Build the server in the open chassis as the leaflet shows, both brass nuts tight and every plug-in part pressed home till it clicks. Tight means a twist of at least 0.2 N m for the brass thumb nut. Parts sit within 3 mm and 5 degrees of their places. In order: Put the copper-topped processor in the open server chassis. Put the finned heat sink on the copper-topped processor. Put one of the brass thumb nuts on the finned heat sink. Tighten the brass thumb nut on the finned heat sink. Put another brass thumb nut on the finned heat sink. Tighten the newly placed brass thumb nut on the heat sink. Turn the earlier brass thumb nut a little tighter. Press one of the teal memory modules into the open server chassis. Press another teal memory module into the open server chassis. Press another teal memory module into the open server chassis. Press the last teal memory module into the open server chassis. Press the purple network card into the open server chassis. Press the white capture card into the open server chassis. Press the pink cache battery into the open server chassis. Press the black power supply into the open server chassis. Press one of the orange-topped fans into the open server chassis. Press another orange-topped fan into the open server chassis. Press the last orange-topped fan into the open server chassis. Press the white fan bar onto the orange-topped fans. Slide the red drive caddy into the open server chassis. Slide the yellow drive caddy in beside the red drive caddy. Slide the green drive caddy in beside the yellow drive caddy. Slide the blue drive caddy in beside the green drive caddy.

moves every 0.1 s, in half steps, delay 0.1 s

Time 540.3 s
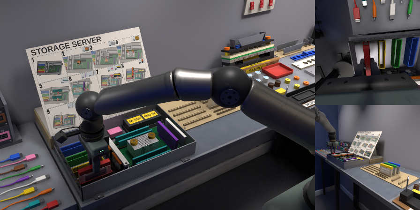C535 R466690439499600500447499585028e553605427

hold
hold
hold
R500480500
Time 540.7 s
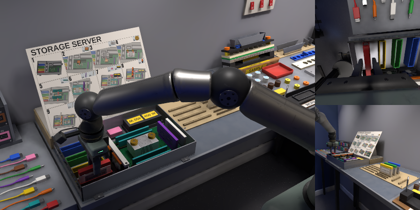C535 R466690439500600500447500585027e552606427

R504458502
R515442514
R530442531
R551460551
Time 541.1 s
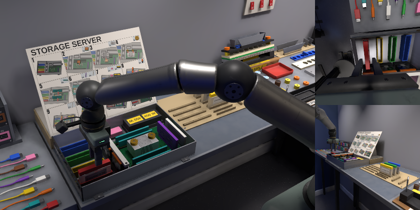C535 R469680441500600501447499585027e555601427

R566482566
R573496573
R573502573500500500503e542454524
R573502573
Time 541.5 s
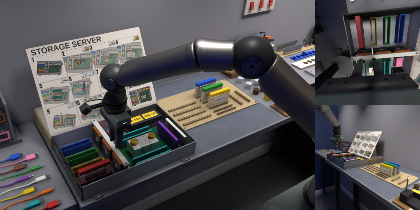C535 R483677456499600500447499585027e565588433

R573502573
R574502575
R573502573
R574502572
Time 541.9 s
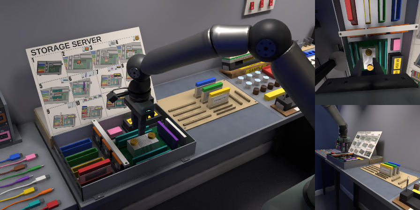C535 R500677473499600500446499584030e574580440

R573502573
R573502573
R573504573499500498503
R573504573
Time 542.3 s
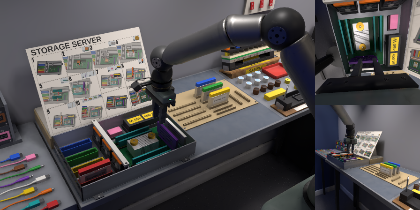C535 R516678489500600500446500584031e583575446

R573502573
R573502571
R573502573e526496524
R573502573
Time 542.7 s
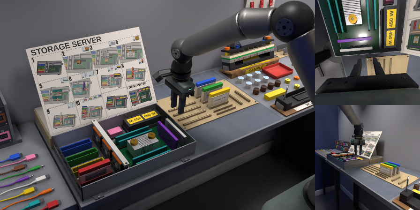C535 R533678506500600500446500584033e590574453

R573502573
R573502573
R573502573
R572502572
